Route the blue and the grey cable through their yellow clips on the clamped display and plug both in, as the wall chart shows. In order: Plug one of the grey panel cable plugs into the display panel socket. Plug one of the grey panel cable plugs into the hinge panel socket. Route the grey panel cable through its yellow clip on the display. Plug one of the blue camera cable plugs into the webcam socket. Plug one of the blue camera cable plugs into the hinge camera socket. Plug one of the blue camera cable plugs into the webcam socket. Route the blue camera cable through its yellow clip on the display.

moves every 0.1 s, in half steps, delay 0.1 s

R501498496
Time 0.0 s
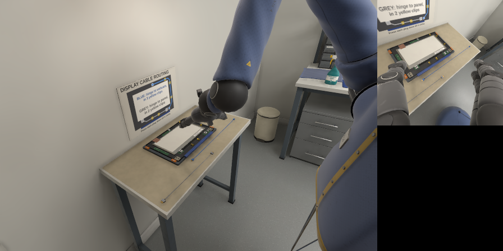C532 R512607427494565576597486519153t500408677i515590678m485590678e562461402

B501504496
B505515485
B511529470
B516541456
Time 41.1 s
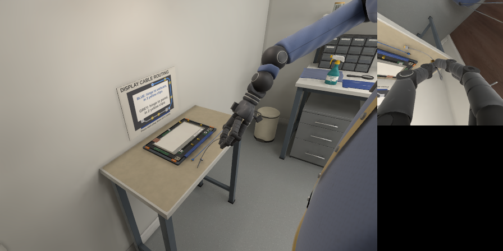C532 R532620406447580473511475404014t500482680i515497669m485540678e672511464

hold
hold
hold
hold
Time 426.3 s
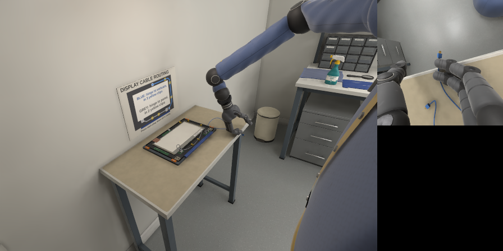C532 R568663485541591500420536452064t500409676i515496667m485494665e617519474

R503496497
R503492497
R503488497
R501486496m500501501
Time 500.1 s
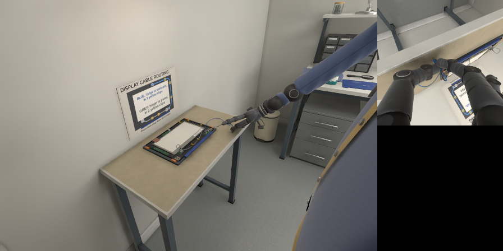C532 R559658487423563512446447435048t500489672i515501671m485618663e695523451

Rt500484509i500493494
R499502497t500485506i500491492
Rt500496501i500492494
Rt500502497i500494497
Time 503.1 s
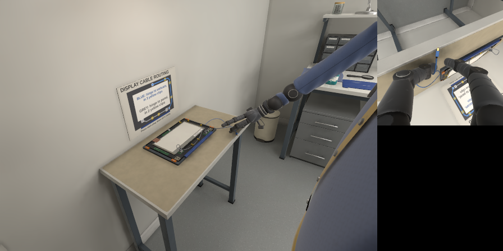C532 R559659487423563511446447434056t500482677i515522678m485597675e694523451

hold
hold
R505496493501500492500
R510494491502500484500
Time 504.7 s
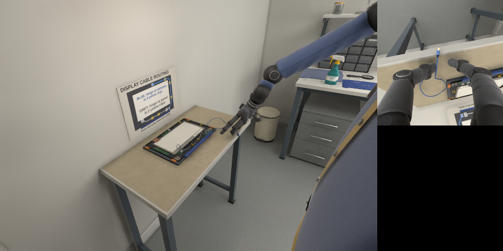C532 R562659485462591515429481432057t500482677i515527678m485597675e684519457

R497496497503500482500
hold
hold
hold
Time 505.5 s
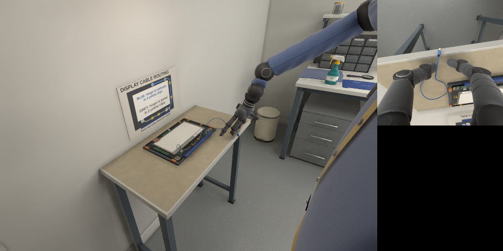C532 R561659485471594516428490432054t500482677i515520677m485597675e677519461

Ri500482492
hold
hold
Ri500497499
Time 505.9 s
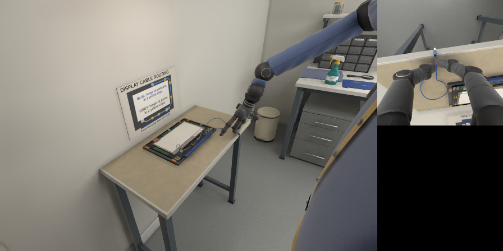C532 R561659485471594516428490432044t500482677i515500669m485597675e677519461

hold
hold
hold
hold
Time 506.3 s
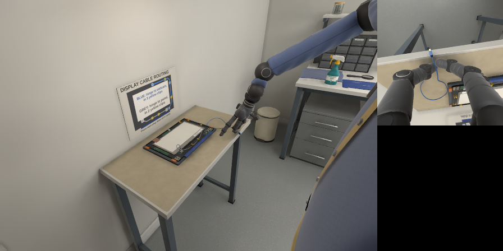C532 R561659485471594516427490432043t500482677i515498669m485597675e677519461

hold
R503496497
R508496495
R513494494
R514496492
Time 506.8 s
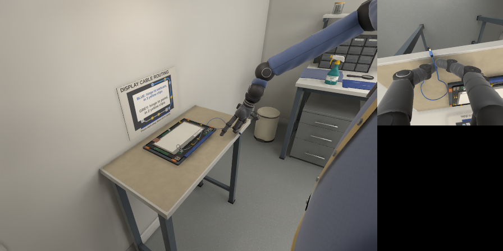C532 R562659484471594516427490432043t500482677i515498669m485597675e678519461

R512496492
R512498492
R511500494
R511502494
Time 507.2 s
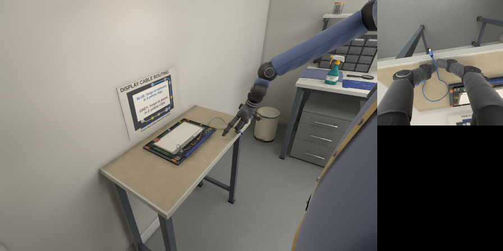C532 R565659483471594516427490432043t500482677i515498669m485597675e680518459

R512502492
R514502492
R514502492e505494498
R512502492e505496498
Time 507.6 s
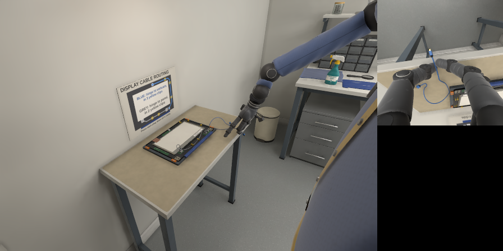C532 R568660482471594516427490432043t500482677i515498669m485597675e682518458

R507500494
hold
hold
hold
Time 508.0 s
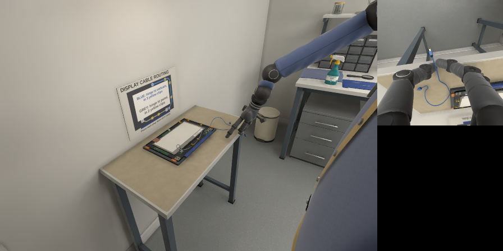C532 R569661482471594516427490432043t500482677i515498669m485597675e683518458

hold
Rt500488500i500498498
Rt500482500
Rt500482500
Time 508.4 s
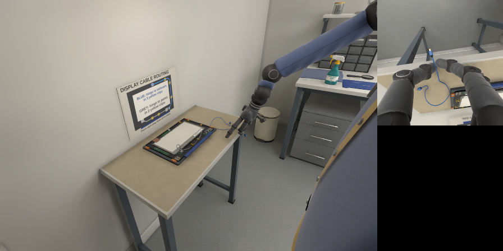C532 R569661482471594516427490432045t500480677i515498669m485597675e683518458

Rt500485500
hold
hold
hold
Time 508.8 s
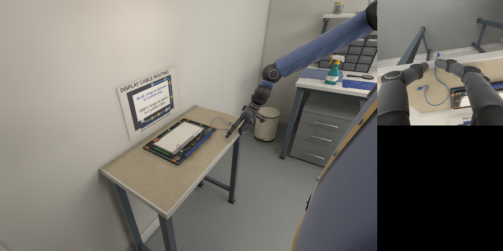C532 R569661482471594516428490432064t500460677i515497667m485597675e683518458

hold
hold
hold
hold
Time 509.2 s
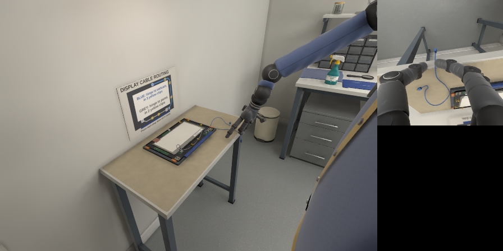C532 R569661482471594516428490432066t500458677i515497667m485597675e683518458

hold
hold
hold
R505500491500508511500
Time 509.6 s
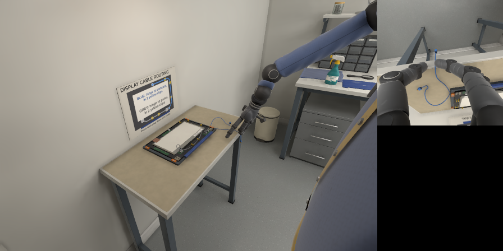C532 R569661482471594516428490432066t500458677i515497667m485597675e683518458

R512502485500516522500
R520504482501520526500
R518504481500520528500
R515506484500520528500
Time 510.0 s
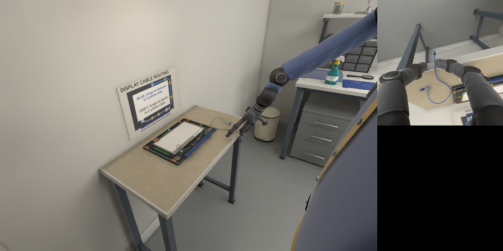C532 R570661480462591519423481439066t500458677i515497667m485597675e691519453

R512506485502520529500
R510508487502520529500
R507510488502520529500
R505512491502520529500
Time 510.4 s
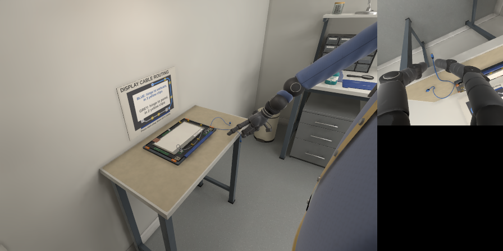C532 R572663478449582526420467450066t500458677i515497667m485597675e699520448

R504514491502520529500
R501514492502520529500
R501514492502520529500
R500514494502520529500e488538504
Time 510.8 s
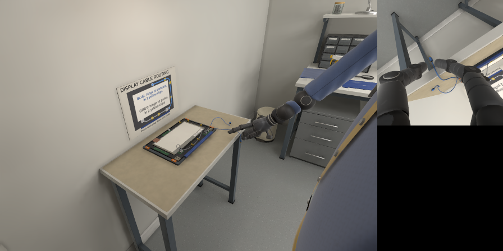C532 R573666477438570535422450463066t500458677i515497667m485597675e698525448

R500514494503518527500e488540504
R503508493502512518500
R502502494
hold
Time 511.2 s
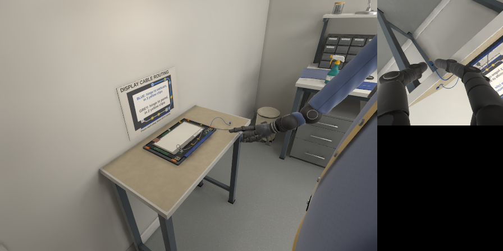C532 R573669476433561542426440470066t500458677i515497667m485597675e697530448

hold
hold
R497502501503502503500
R495508507505504504500
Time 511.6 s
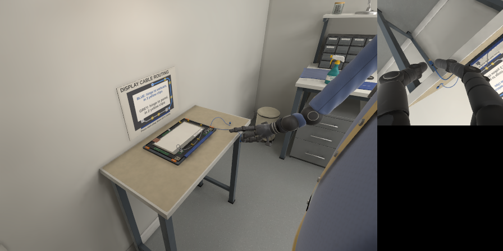C532 R573669476432560542427439470066t500458677i515497667m485597675e697530448

R494510510505504504500
R496510511505504504500
R496508509
R493504506503502503500
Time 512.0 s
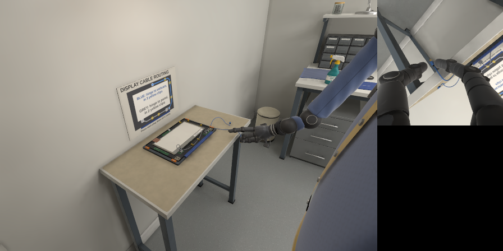C532 R572671479432557546428438470066t500458677i515497667m485597675e693533450

R493502506
R494500504502502501500
R494498504
R492498503
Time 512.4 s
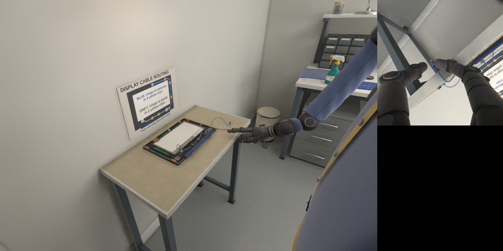C532 R570672481431555547428437470066t500458677i515497667m485597675e691535451

hold
hold
hold
R500498500
R497498503
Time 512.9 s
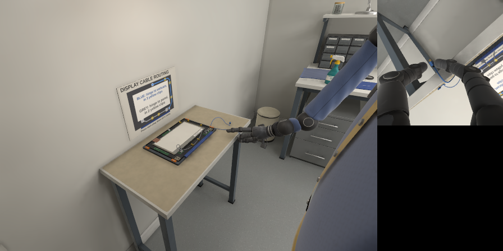C532 R569673482432555548428437470066t500458677i515497667m485597675e691536451

R496498505
R497498503
hold
hold
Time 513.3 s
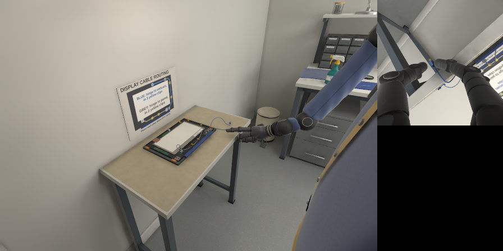C532 R569673483432555548428437470066t500458677i515497667m485597675e690536451

hold
Rt500514500
hold
hold
hold
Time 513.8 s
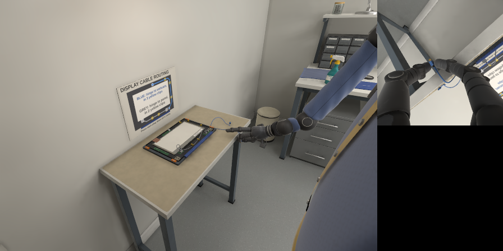C532 R569673483432555548428437470055t500470677i515497667m485597675e690536451

Rt500501500
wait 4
Rt500504500
hold
hold
hold
